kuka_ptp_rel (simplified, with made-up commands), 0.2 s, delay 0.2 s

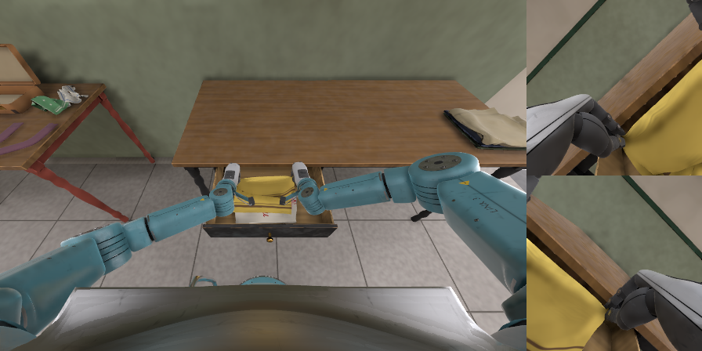R joints 70 25 -122 87 -13 -65 124, 544 -131 800, 44 0 -90, 90 1 44, 0, tips 14 42 123, 22 49 125, 5 42 122. L joints 36 24 -71 86 -28 -57 88, 540 108 799, 44 0 -90, -90 -1 -44, 0, tips 14 -37 124, 21 -47 125, 5 -46 123. Torso joints 354. Base. Head 0 55. Camera 125 0 1399, 57 0 -82, 0 -100 0

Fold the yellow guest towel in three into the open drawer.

R: PTP_REL {A1 -1.55, A2 -1.33, A3 0.31, A4 -3.94, A5 -1.78, A6 1.29, A7 1.36}
R: GRIP(0.1)
L: PTP_REL {A1 -0.15, A2 -1.59, A3 0.16, A4 -4.16, A5 -3.08, A6 2.20, A7 2.60}
